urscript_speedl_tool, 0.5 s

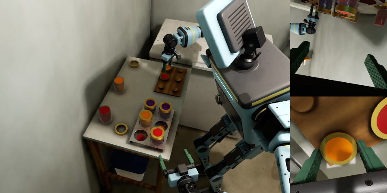R 160 1017 1197, 0 100 2, -57 1 -82, 65. L 124 860 444, -25 20 95, -97 0 -25, 100. Base. Camera 1054, 1 74 67, 100 -1 0

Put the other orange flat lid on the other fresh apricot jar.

speedl(in_tool([-0.010, 0.021, -0.038, 0.00, 0.00, -0.08]), a=5) # right
rq_move(114) # right
speedl(in_tool([0.000, 0.000, 0.000, 0.00, 0.00, 0.00]), a=5) # left
rq_move(23) # left
set_base([0.000, 0.000, 0.000])
